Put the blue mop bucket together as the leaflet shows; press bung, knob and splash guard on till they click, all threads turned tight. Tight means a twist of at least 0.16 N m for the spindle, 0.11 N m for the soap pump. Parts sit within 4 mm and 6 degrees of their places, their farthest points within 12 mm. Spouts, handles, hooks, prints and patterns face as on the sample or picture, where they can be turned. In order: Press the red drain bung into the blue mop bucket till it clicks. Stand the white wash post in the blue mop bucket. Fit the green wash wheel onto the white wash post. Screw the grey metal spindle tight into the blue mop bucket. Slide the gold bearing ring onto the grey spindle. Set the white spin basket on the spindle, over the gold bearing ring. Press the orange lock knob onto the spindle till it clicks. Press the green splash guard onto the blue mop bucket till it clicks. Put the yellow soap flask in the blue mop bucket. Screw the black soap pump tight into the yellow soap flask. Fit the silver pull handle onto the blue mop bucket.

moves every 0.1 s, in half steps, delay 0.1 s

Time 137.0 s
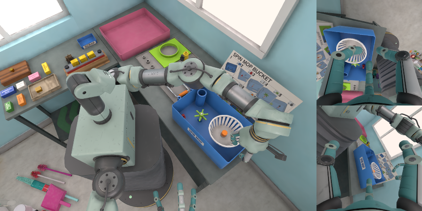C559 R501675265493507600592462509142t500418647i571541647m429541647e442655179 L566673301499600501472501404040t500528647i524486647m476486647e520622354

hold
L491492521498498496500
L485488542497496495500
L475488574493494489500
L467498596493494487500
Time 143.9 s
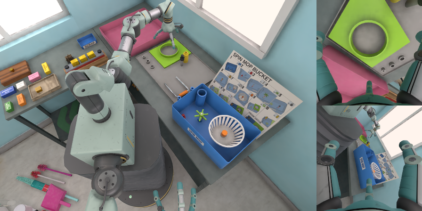C559 R501675265493507600592462509142t500418647i571541647m429541647e442654179 L503718517500600499531499405142t500599635i584451637m414450636e451654470

L499562502502500501500t500495504m506503505
L500566500t500498502i497502503m505503504
L498562499t500498502m504502503
L498558499t500497501i496503502m506503503
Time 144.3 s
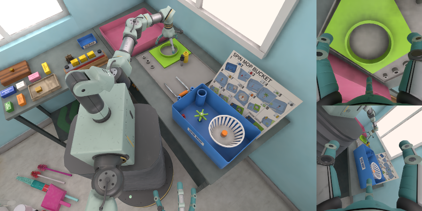C559 R501675265493507600592462509142t500418647i571541647m429541647e442654179 L503730517499600500530500405142t500593640i579454641m420454641e454656469

L498550499t500486506i480511508m520512509
L498540499t500496502i493504503m506504503
L497530498t500486506i484509506m517510506
Lt500506498i511494495m491494495
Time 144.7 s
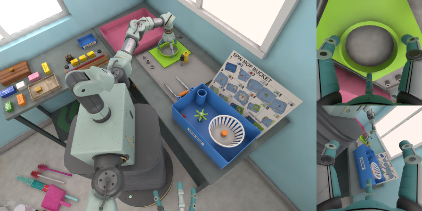C559 R501675265493507600592462509142t500418647i571541647m429541647e442654179 L503738517499600500531500405142t500583644i568460646m431460646e456659469

L500506497i513493494m488493494
Lt500508496i514492492m487492493
Lt500503499i504498498m496498498
Li499501501
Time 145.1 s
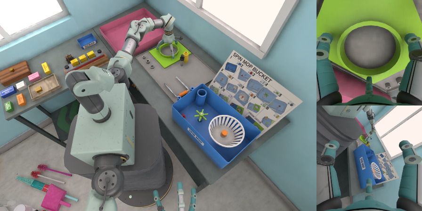C559 R501675265494507600592462509142t500418647i571541647m429541647e442654179 L503739517499600500531500405142t500591641i581453640m420453640e456659469

Lm502501502
Lt500490505i494503504m505503503
L497498498t500493504i493504504m505503504
Li493504504m506503504
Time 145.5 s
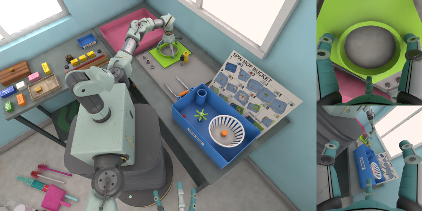C559 R501675265493507600592462509142t500418647i571541647m429541647e442654179 L503739517500600500531500405142t500585645i576457644m424456643e456659469

Lt500498501i494503503m505503503
L498498499i496502501m506504502
Lt500502498i496502500m506503501
Lt500500499i499501500m500500501
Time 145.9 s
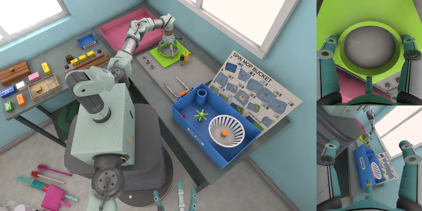C559 R501675265493507600592462509142t500418647i571541647m429541647e442654179 L503739517500600500531500405142t500584646i570459646m429459646e456659469

Lt500489504i487508505m510506505
Lt500480506i474515506m524514507
Lt500474506i465520505m534520506
L497492500
L497474500
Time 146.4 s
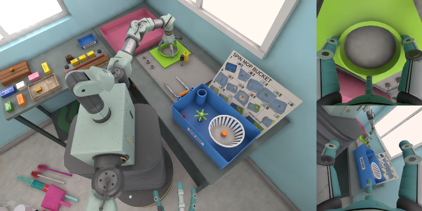C559 R501675265493507600592462509142t500418647i571541647m429541647e442654179 L503739517500600500531500405142t500582646i567461647m431460647e456659469

L497446500
L500410497
L498382496
L498364496
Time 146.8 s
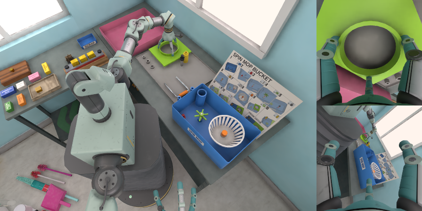C559 R501675266493507600592462509142t500418647i571541647m429541647e442654179 L503730517500600500530500405142t500582646i567461647m432460647e452656470

L497358498
L498358499
L499358494
L501358488
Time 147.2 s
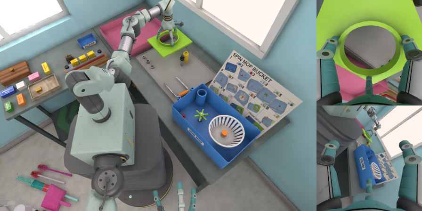C559 R501675265493507600592462509142t500418647i571541647m429541647e442654179 L503706517500600500530500405142t500582646i567461647m432460647e451651470

L505360481
L509362469
L513366457e518434484
L521376438e511432483
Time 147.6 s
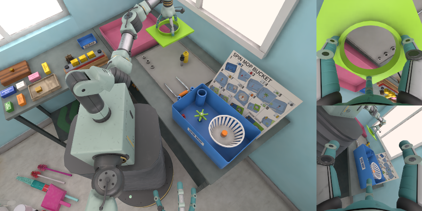C559 R501675266493507600592462509142t500418647i571541647m429541647e442655179 L504683514500600500531500405142t500581646i567461647m432460647e454642468

L525390420e504438485
L531414399500498500500e495458491
L538440384e492474494
L541468374m531521505e497488498
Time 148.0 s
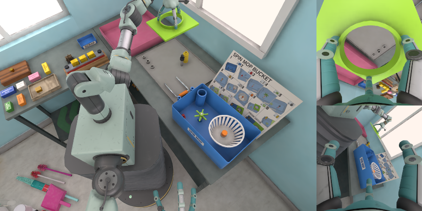C559 R501675265493507600592462509142t500418647i571541647m429541647e442655179 L509666500500600501531501405142t500581646i567461647m432460647e453634466

L543488371e504498498
L543500368497498500500
L544504369
L544504367
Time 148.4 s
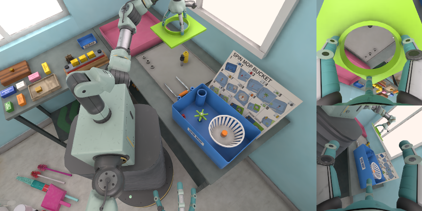C559 R501675265493507600592462509142t500418647i571541647m429541647e442655179 L516664481500600501532501405142t500582646i567461647m432460647e454633466

L544504367498498499500
L544504367e547488486
L546506368498498499500
L546506368
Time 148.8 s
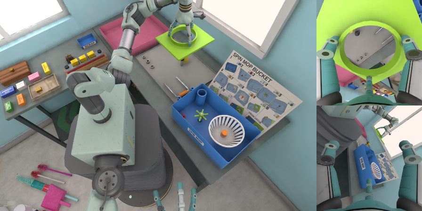C559 R501675265493507600592462509142t500418647i571541647m429541647e442655179 L525665455499600501533501406142t500582646i567461647m432460647e462632464

L546506368
L546504368498498499500
L547504369
L547504369
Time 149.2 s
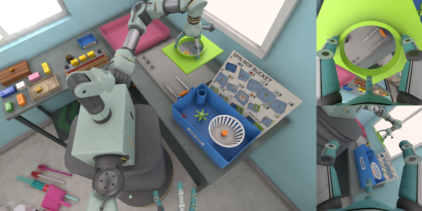C559 R501675265493507600592462509142t500418647i571541647m429541647e442655179 L532666436499600501534501406142t500582646i567461647m432460647e471630461

L546506368
L544506369497498500500
L544506369
L543504371
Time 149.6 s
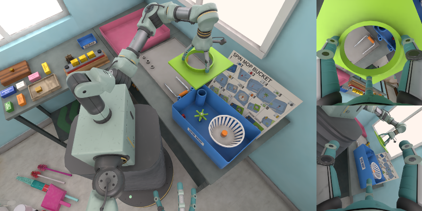C559 R501675265493507600592462509142t500418647i571541647m429541647e442655179 L540667413499600501535501406142t500582646i567461647m432460647e486628452

L543504371498498499500
L543504371
L543504371
L543504371498498499500
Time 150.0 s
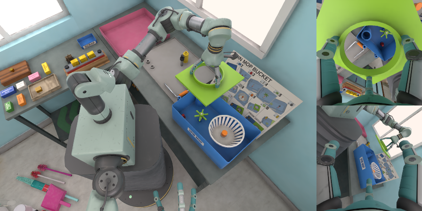C559 R501675265493507600592462509142t500418647i571541647m429541647e441655179 L549669387499600501536501407142t500582646i567461647m432460647e505627435

L545504372
L545506372e571508390
L543510374
L542518375498498499500
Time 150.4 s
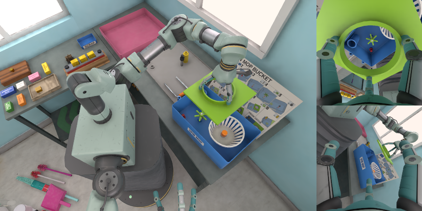C559 R501675265493507600592462509142t500418647i571541647m429541647e441655179 L557670367499600501537501407142t500582646i567461647m432460647e515627421

L541532380
L537552389
L531574405
L523594432
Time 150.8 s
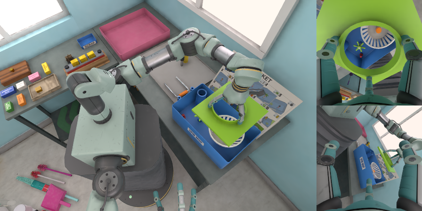C559 R501675265493507600592462509142t500418647i571541647m429541647e441655179 L565677343499600500538501407142t500582646i567461647m432460647e526632398

L515600456
L506588479i468520505
L501566493e511556493
L497536500
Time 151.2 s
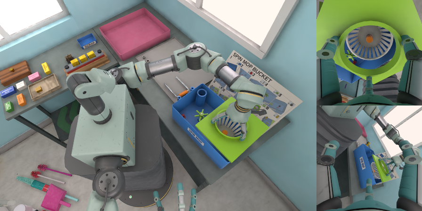C559 R501675265493507600592462509142t500418647i571541647m429541647e442655179 L568694335499600500538501407142t500582646i567462647m432460647e529643394

hold
hold
hold
hold
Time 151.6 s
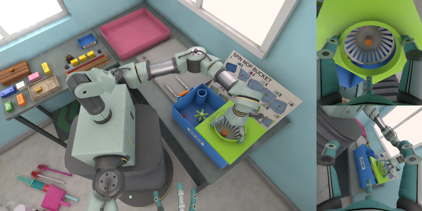C559 R501675265494507600592462509142t500418647i571541647m429541647e441655179 L568697335500600500538500407142t500582646i567462647m432460647e529645394

hold
L496498505
L498498506
hold
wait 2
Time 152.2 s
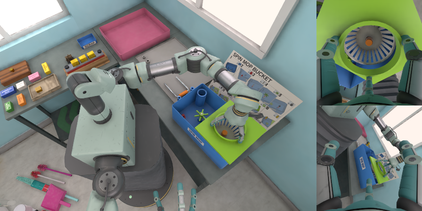C559 R501675265493507600592462509142t500418647i571541647m429541647e441655179 L568698336500600500538500407142t500582646i567462647m432460647e529646394

L496508505498498499500
L495520506
L495526506m530521506
L496522505
